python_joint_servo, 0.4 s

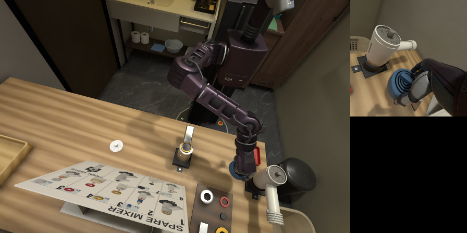R joints 109 27 -109 96 73 -56 60, 572 -22 124, 0 0 -100, 96 29 0, 45, tips 15 0 105, 10 76 105, 5 38 52, -8 37 47, -19 35 43. Torso joints 553. Base. Camera 762 -305 693, -57 3 -82, -8 99 10
arm.servo_j([1.895, 0.478, -1.904, 1.673, 1.275, -0.978, 1.056])
arm.gripper.move(0.045)
arm.move_thumb(0.015, 0.000, 0.105)
arm.move_index(0.010, 0.076, 0.105)
arm.move_middle(0.005, 0.038, 0.052)
arm.move_ring(-0.008, 0.037, 0.047)
arm.move_little(-0.019, 0.035, 0.043)
torso.move(0.553)
base.move(0.000, 0.000, 0.000)

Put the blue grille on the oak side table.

arm.servo_j([1.754, 0.453, -1.987, 1.691, 1.031, -0.953, 1.325])
arm.gripper.move(0.030)
arm.move_thumb(0.013, 0.038, 0.100)
arm.move_index(0.016, 0.037, 0.097)
arm.move_ring(-0.008, 0.036, 0.047)
arm.move_little(-0.018, 0.035, 0.043)
torso.move(0.554)
